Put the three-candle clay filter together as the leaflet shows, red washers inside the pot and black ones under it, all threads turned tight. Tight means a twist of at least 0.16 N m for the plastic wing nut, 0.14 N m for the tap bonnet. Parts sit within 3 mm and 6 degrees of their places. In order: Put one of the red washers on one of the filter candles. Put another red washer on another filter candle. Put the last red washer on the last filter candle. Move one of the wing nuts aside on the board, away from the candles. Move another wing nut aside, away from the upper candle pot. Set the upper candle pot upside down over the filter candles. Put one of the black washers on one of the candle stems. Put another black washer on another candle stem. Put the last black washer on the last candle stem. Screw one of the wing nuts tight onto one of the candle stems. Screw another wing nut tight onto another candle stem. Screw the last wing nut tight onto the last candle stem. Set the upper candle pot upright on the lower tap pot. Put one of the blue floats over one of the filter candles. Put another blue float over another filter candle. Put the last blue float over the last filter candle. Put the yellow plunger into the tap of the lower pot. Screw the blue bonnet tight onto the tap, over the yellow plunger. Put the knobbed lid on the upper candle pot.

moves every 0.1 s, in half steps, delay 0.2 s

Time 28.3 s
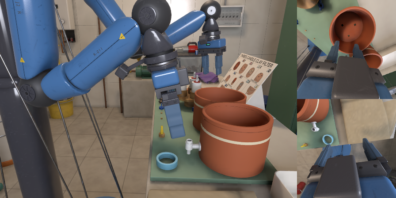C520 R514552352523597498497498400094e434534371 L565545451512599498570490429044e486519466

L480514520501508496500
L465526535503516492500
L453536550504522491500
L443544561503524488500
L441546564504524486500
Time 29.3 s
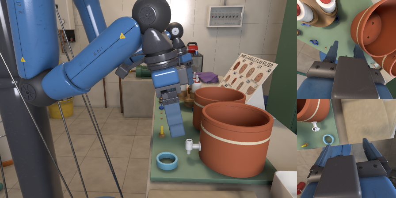C520 R514552353523597498497498400094e434534371 L543562475528596497540485409049e454533476

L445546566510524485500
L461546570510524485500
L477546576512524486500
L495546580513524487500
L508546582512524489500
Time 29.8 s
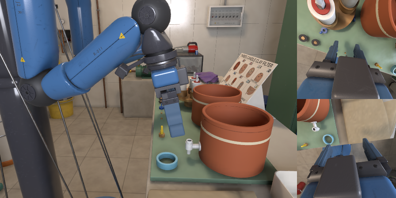C520 R514552353523597498497498400094e434534371 L529575494540591496515490402049e431535475

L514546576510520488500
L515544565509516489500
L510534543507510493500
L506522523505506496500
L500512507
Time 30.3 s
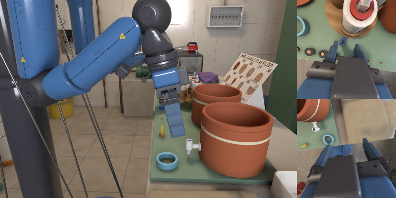C520 R514552353523597498497498400094e434534371 L531588514549587496495498400049e433535475

hold
L500500500
hold
L500500500
hold
L501500498
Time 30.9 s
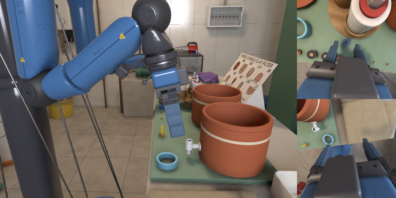C520 R514552353523597498497498400094e434534371 L532590516550586497494500400049e434535476

hold
L501498498
hold
hold
hold
L504512501
